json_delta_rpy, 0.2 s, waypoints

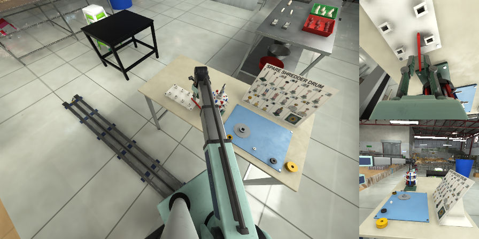R 410 666 67, 0 0 -100, 100 4 0, 22. Base. Camera -10 226 783, 26 42 -87, 85 -53 0

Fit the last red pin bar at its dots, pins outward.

{"arm": {"position": {"x": 0.0, "y": 0.0, "z": -10.0}}}
